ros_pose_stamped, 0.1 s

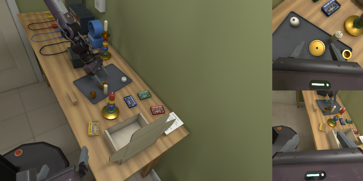R 354 -191 211, 10 82 -57, 91 16 38, 110. L 507 270 64, 51 -29 -81, -49 -87 0, 70. Base. Camera 434 -366 713, 27 61 -74, 96 -22 17
right_pose: {position: {x: 0.3536, y: -0.1909, z: 0.2108}, orientation: {x: -0.503, y: -0.728, z: -0.412, w: 0.218}}
right_gripper: {position: 0.1100}
left_pose: {position: {x: 0.5072, y: 0.2699, z: 0.0636}, orientation: {x: 0.920, y: -0.240, z: 0.299, w: 0.078}}
left_gripper: {position: 0.0700}
base: {forward: 0.0000, left: 0.0000, turn_left: 0.000}

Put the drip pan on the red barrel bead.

right_pose: {position: {x: 0.3538, y: -0.1909, z: 0.2107}, orientation: {x: -0.503, y: -0.728, z: -0.411, w: 0.218}}
left_pose: {position: {x: 0.5077, y: 0.2691, z: 0.0347}, orientation: {x: 0.920, y: -0.240, z: 0.299, w: 0.078}}
base: {forward: -0.0001, left: 0.0000, turn_left: 0.000}
